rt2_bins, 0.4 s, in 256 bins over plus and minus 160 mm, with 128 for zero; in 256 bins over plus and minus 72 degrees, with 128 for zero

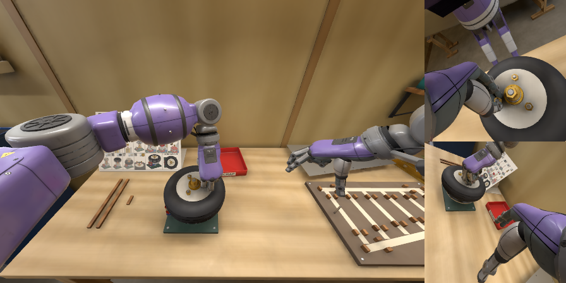R 416 -266 1070, 0 0 -100, 70 71 0, 96, tips 15 -12 123, 23 106 124, 6 106 125, -10 40 66. L 470 22 995, 25 5 -97, 95 21 25, 5, tips 16 -37 123, 24 -57 125, 6 -56 126, -10 -43 56. Base. Head 0 34. Camera 164 0 1360, 83 0 -56, 0 -100 0

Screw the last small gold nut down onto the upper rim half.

0 128 128 128 128 128 128 0 128 128 128 128 128 128 128 128 128 128 128 128 128 129 129 128 127 176 225 128 134 129 128 124 129 128 124 129 128 128 128 128 128 128 128 128
